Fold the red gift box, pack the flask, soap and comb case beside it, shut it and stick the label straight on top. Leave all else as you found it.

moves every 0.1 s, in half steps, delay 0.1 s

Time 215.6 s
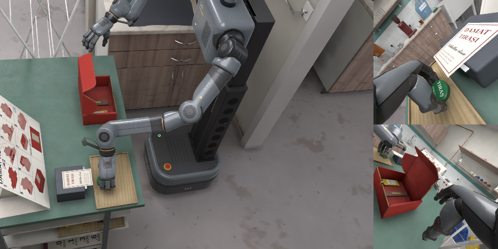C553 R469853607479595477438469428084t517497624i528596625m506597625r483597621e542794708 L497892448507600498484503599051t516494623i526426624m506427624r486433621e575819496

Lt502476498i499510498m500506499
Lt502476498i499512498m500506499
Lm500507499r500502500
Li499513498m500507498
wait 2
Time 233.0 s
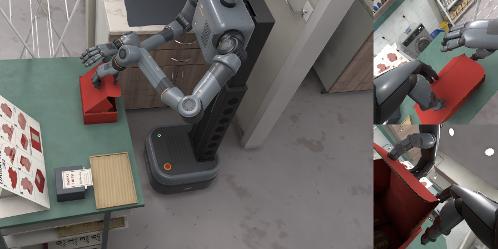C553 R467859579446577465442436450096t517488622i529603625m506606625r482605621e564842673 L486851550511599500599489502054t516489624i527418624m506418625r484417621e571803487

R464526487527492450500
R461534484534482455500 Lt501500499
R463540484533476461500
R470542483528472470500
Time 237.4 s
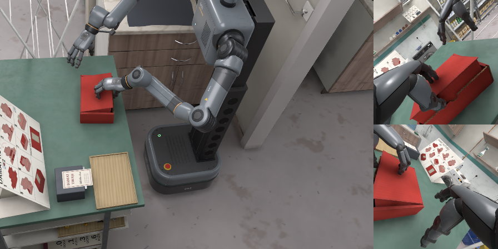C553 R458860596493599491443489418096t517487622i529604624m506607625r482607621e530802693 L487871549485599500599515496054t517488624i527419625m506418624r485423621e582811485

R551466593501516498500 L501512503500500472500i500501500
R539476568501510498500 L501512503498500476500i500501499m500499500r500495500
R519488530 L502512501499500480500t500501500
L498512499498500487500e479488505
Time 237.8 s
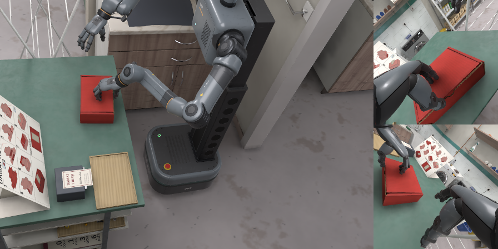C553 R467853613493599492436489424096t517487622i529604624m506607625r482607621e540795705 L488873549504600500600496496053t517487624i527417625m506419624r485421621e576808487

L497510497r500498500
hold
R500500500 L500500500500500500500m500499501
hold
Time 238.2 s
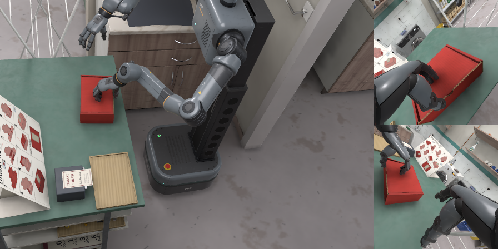C553 R467853613494599492436490424096t517487622i529604624m506607625r482607621e539795705 L488874549508600500600492496053t517488624i527419624m506419624r484418621e575807487

hold
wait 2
L501504498
R498500499499502502500 L501506496501500498500
L501510496
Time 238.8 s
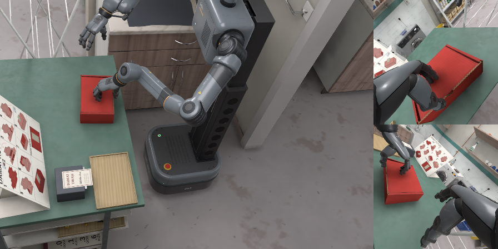C553 R466853613493599492436489424096t517487622i529604624m506607625r482607621e539795705 L488873549508600500600492496054t517488624i527418624m506418624r484418621e575807487

R501502498500500500500 L501514496m500499501
L501516496m500498501
R498502499 L501518496
Li500499501
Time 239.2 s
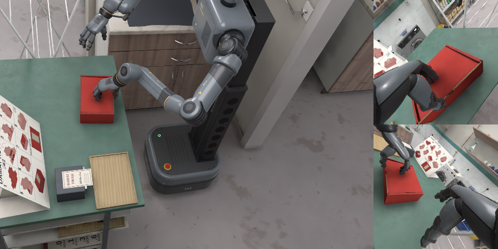C553 R467853613493599492436489424096t517487622i529604624m506607625r482607621e540795705 L488874549507600500600493495052t517488624i527419624m506419624r484418621e575808487

Li500498501m500497501
hold
Lm500496501
Li500497500
hold
Lm500496501
Lm500495501
R494502498
Li500497501
Li500497501
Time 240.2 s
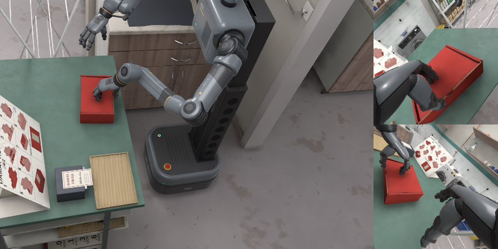C553 R467853613493599492436489424096t517487622i529604624m506607625r482607621e539795705 L488874549506600500600494496053t517488624i527419625m506419624r484418621e575808487

Lm500495502
Li500496500
hold
R507502498500498500500t500505502i499495501m500495500r500495500 L501502496t500495500i500504500m500504501r500505500
R525502501501494498500t500511502i499489501m500489500r501489500 L502474494m500505500
R542500502501492498500i499489500m500489499r501489500 L502454482498510493500i499508500r500505500
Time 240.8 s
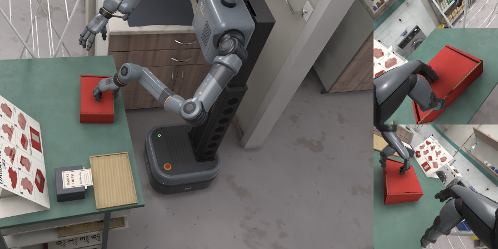C553 R468854613493599492437489423096t517489623i528600625m506604625r482604621e541795706 L488873549508600500600492496051t517486624i527420625m506419625r484420621e575806486

R550498503500492500500t500511501i499493499m500489500r501489500 L504446465496528492500t500496500i499506500m500506499r500505500
R552496504502490501500t500511500i499493499m500488500r501489500 L508458443495548490500t500496500i500505500m500505500r500505500
R550498503503490499500t500510499i499490499m500488500r501489500 L508472426496562488500t500496500m500505500
R546500502501492498500t500509500i499489500m500488500r501489500 L507480415495570485500t500499500i500502500m500501500
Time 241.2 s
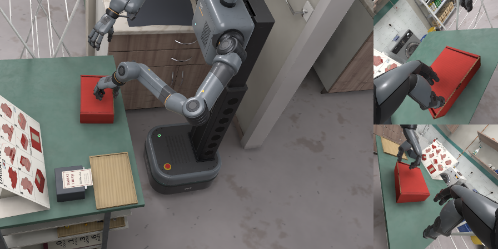C553 R477853613494599492441490420072t517502624i528590625m506591625r483591621e544792710 L489864542512599495596487477040t517482624i526427625m506425625r485426621e576797481

R545500504501492498500t500510500i499488500m500488500r501488500 L507480411495572485500t500495499i500504499m500502499
R547500505501490498500t500511500i499488500m500488500r501488500 L506478413494572487500t500498500i500500499m500501500
R547498505500490500500t500510500i499488500m500488500r501488500 L509478416491572490500i500499500
R537498503500492500500t500509500i499488500m500488500r501488500 L512480415488572491500
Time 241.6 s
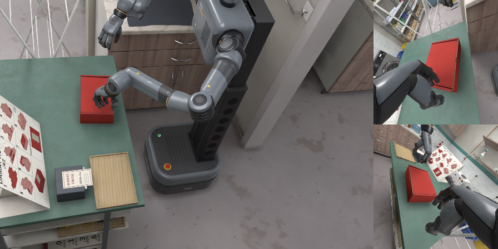C553 R487853614495600492447491416045t517514624i526575625m506575625r485576621e548787713 L491860523517597482570476433032t517478623i526430624m506428624r485427621e577785477

R519500501t500510500i500495500m500495500r501494500 L512480415486572493500e489476502
Rt500510500i500495500m500495500r501494500 L511484412485572495500
Rt500503499i500496499m500498499 L511486412485572495500
Rt501511497i499490498m500494499 L513492413484572496500
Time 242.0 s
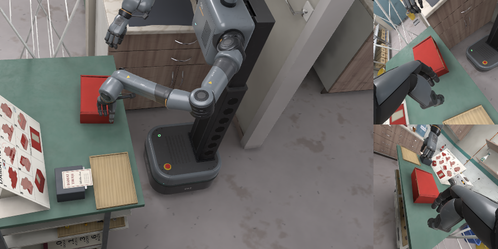C553 R492853614495600492449491414021t517527624i525565625m506565625r486565621e550785714 L494856502505593464519464409034t517478624i526428625m506428625r485428621e576779477

Rt500503500i500499500m500499500 L515498412483572500500
Rt500508498i500498499m500498499 L516506410484570503500
Rt499497501i500504501m500502500 L517512408483570505500
Rt499498501 L516516410485572507500e523490489
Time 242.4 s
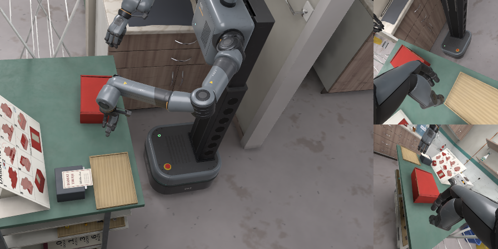C553 R492853615495600492449491414012t517532623i525560624m506562624r486563621e550785714 L496855485487589457477455414034t517478624i526428625m506428625r485428621e578779476

Rm500501501 L517518408486572508500
L516518410488570510500
L516518410489570513500
L515516407491572514500
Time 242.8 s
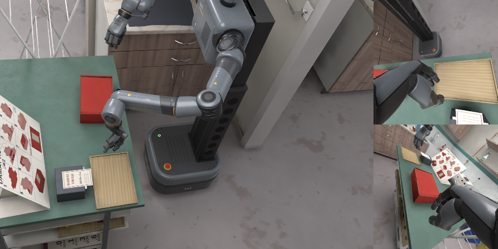C553 R492853614495600492449491414016t517530624i525563625m506563625r486563621e550785714 L499859463456583464437444446034t517478624i526428625m506428625r485428621e586777473

L515516406491572514500
L512512428494556511500
L504506465496528505500
R499500502
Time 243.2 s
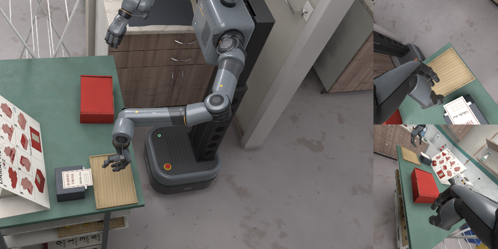C553 R492853614495600492449491414016t517530624i525563625m506563625r486563621e550785714 L501862447438577485425436481034t517478624i526428625m506428625r485428621e591777472

hold
hold
L502500501
hold
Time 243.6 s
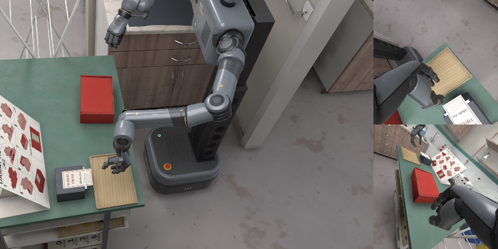C553 R492853615495600492449491414016t517530624i525563625m506563625r486563621e550785714 L501862447438577485425436482034t517478624i526428625m506428625r485428621e591777472

R504498499
hold
hold
hold
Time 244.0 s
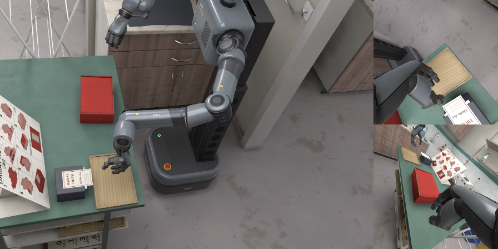C553 R492852615495600492449491414016t517530624i525563625m506563625r486563621e550785715 L501862447438577485425436482034t517478624i526428625m506428625r485428621e592777472

B503500500
B513500500
B528500500
L492504497500500500500 B538500501
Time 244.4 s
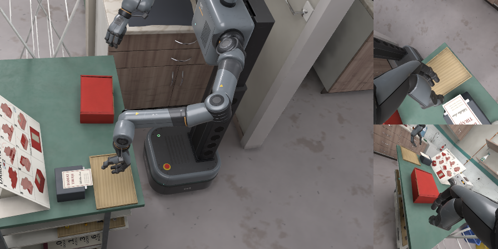C553 R490852614495600492449490414016t517530624i525563625m506563625r486563621e545785713 L498861446437576485426436482034t517478624i526428625m506428625r485428621e586777470

L486508497 B538500501
B528500501
B513500501
hold
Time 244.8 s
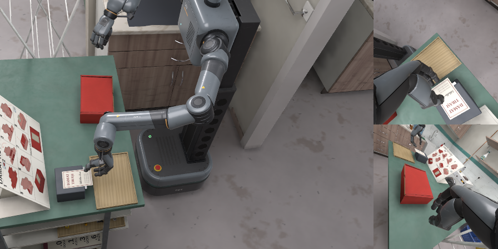C553 R473854610497600492449492414016t517530624i525563625m506563625r486563621e533785710 L481864442438577485425437482034t517478624i526428625m506428625r485428621e575777467

hold
hold
hold
hold
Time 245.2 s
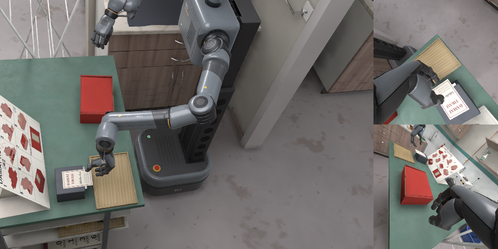C553 R478851611495600492450490414016t517530624i525563625m506563625r486563621e533785710 L487860443437576484426435482034t517478624i526428625m506428625r485428621e575777467

hold
hold
hold
hold
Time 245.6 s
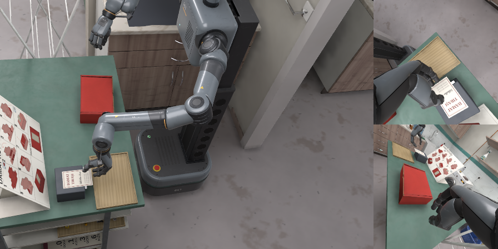C553 R475853610496600492449491414016t517530624i525563625m506563625r486563621e533785710 L483863442438577485425436482034t517478624i526428625m506428625r485428621e575777467

L502522505
L495550509500502500500
L495560509
L498550506499502504500
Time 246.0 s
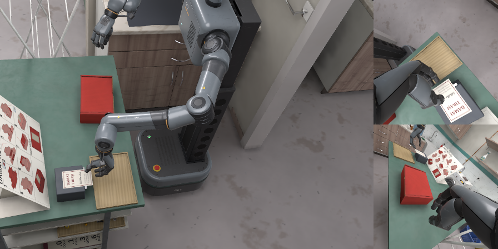C553 R476853610495600492450491414016t517530624i525563625m506563625r486563621e533785710 L484868444437576485426436483034t517478624i526428625m506428625r485428621e573781468

L499538502498500506500
L496524501499500508500
L488514498500500506500
L480506497499500504500
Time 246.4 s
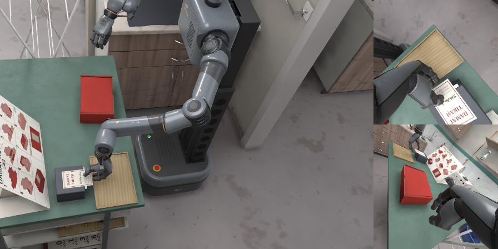C553 R476852610495600492450491414016t517530624i525563625m506563625r486563621e533785710 L483876444435574485428433483034t517478624i526428625m506428625r485428621e573784469

L484502498
hold
hold
hold
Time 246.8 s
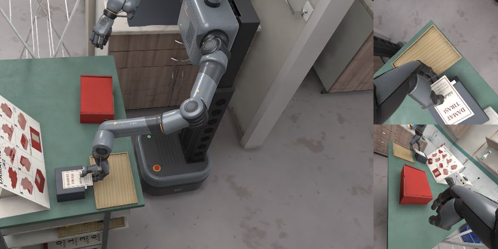C553 R475853610496600492449491414016t517530624i525563625m506563625r486563621e533785710 L480877444434573484429432483034t517478624i526428625m506428625r485428621e571786469

hold
Lt500497500i500504500m500503500r500503500
L501498498t500495500i499506500m500505500r501506500
Lt500495500m500505500
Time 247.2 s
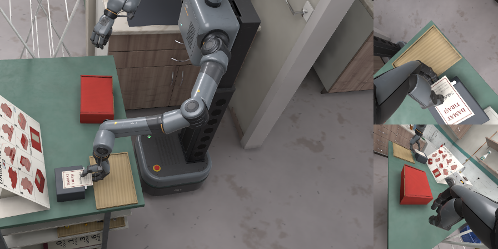C553 R476853610495600492450491414016t517530624i525563625m506563625r486563621e533785710 L480876444434573484429432483033t517478624i526429625m506429625r485428621e571786469

Lt500495500i499506500m500505500r501506500
Lt500496500i499506500m500505500r501506500
R500500500 Lt500496500i499506500m500505500r501506500
Lt500496500i499506500m500505500r501506500
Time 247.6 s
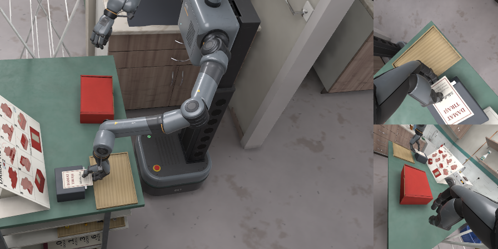C553 R476853610495600492450491414016t517530624i525563625m506563625r486563621e533785710 L481876443434573484429432483019t517472624i525436625m506435625r486436621e571785469

Lt500495500i499506500m500505500r501506500
Lt500495500i499507500m500505500r501506500
Lt500495500i499507500m500505500r501506499
Lt500495500m500505500r500505499
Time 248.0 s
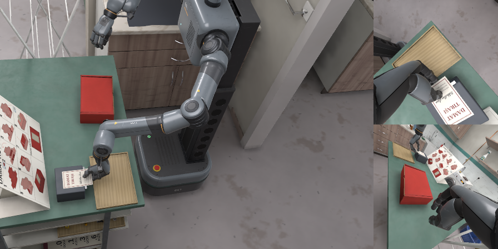C553 R475853610495600492450491414016t517530624i525563625m506563625r486563621e533785710 L481876443434573484429432483008t517467624i524444625m506442625r487443622e571785469

Lt500500499i500503499m500505500
L502500501t500495498i500505498m500500499r501506500
L502500501t501489497i499507498m500500499
L508494503502502494500t501484495i499507497m500501498
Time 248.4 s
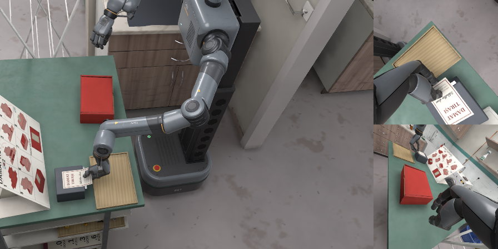C553 R476853610495600492450491414016t517530624i525563625m506563625r486563621e533785710 L481876444433573484429432483003t517466624i524448625m506447625r487449621e572785469

L513486505503502491500
L519482505503500491500i499508497m500502499
L518474504501500492500t502488496
L514464503501500492500i499509497m500503499
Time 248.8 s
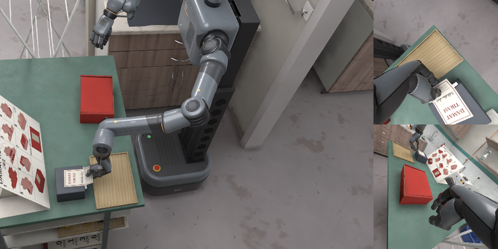C553 R475853610495600492449491414016t517530624i525563625m506563625r486563621e533785710 L483873444437577486425436483000t516462623i524450625m506446623r487453621e573783468

L510454502502500494500
L508442503501500496500
L506432502501500496500i499507497
L504420501e510460495
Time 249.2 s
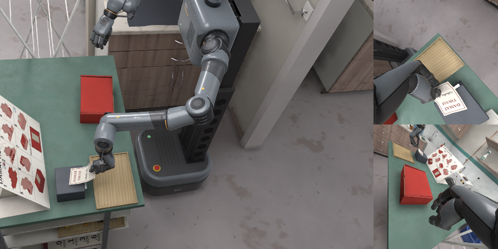C553 R475853610495600492450491414016t517530624i525563625m506563625r486563621e533785710 L486862445440579486423439482000t516462623i524451624m506447624r487453621e576777467

L502420501
L500450500
L500484500
hold
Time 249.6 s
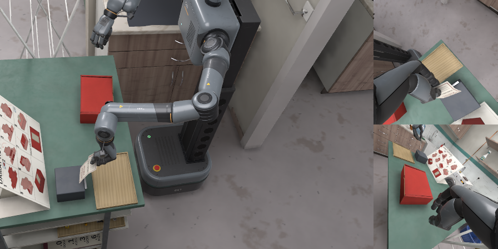C553 R476853610495600492450491414016t517530624i525563625m506563625r486563621e533785710 L486849445441580487422439482000t516462623i524451624m506447624r487453621e577771467

hold
L499498542499502504500
L498492587497502508500
L500488604497502509500
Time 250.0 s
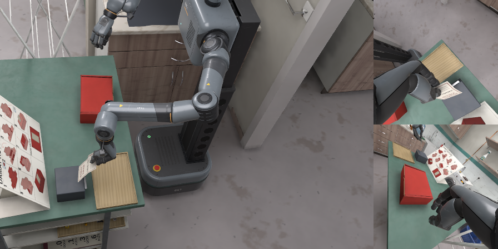C553 R475853610495600492450491414016t517530624i525563625m506563625r486563621e533785710 L485849451439578487424438483000t516462623i524451624m506447624r487453621e580770466

L500490604498502510500
L499494602499502508500
L495496600499502508500
L495498600499504508500t503490497m500504498
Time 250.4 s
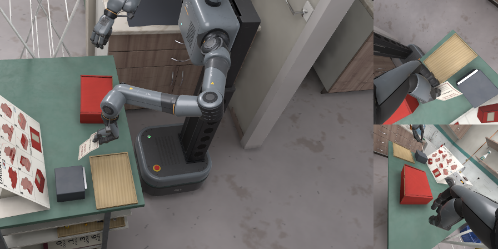C553 R476853610495600492450491414016t517530624i525563625m506563625r486563621e533785710 L485846473434574486428432485000t516462623i524451624m506447624r487453621e581770466

L496502603498504510500e484504503
L498504604498502510500
L498504604498502510500
L497506601499504508500
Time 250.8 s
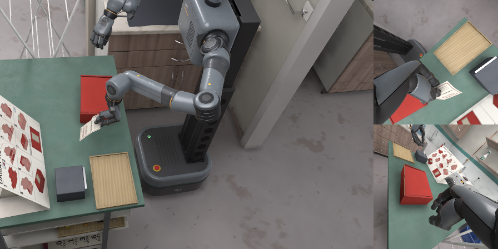C553 R476853610495600492450491414016t517530624i525563625m506563625r486563621e533785710 L484846493429569486432428487000t516462623i524451624m506447623r487453621e578771467

L495508600499504508500
L495508600498504510500
L497506601498502510500
L497506601498502510500
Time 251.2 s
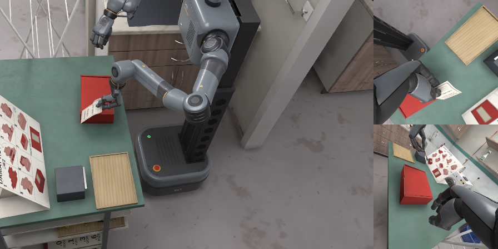C553 R475853610495600492450491414016t517530624i525563625m506563625r486563621e533785710 L483847515424564487437423490000t516462623i524451624m506447623r487453621e570778469

L497508601498504510500
L497514601498504510500
L496520599498502510500
L494526598500502511500
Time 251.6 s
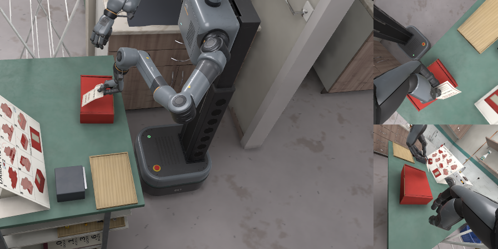C553 R476853610495600492450491414016t517530624i525563625m506563625r486563621e533785710 L482849537419558488443418492000t516462623i524451624m506447623r487453621e558788475

L497530590499504508500
L501520556501502504500
L501506520
hold
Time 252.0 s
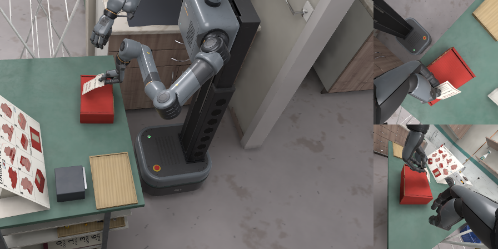C553 R475853610495600492449491414016t517530624i525563625m506563625r486563621e533785710 L481854555416553489448415493000t516462623i524451624m506447623r487453621e548797485

hold
hold
hold
L493512506511494506500
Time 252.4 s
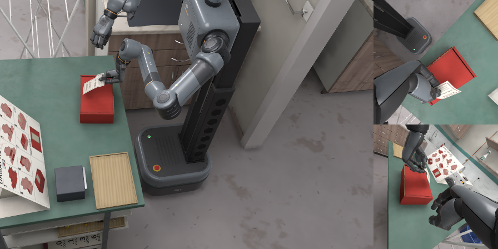C553 R476853610495600492450491414016t517530624i525563625m506563625r486563621e533785710 L481854555416553489448415492000t516462623i524451624m506447623r487453621e548797485

L488524510521488512500
L490532509520488514500
L497534508513492511500
L507536505
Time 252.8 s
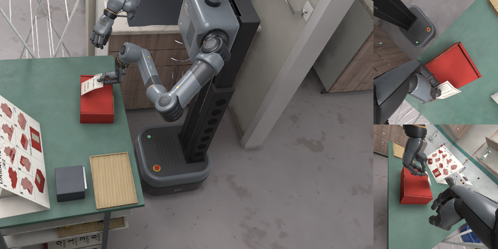C553 R475853610495600492450491414016t517530624i525563625m506563625r486563621e533785710 L479858557413548489454413480000t516462623i524451624m506447623r487453621e551801485

L512532502503500499500
L516528502501502496500
L519526501502502494500
L519524501502502490500t504490497m500505497
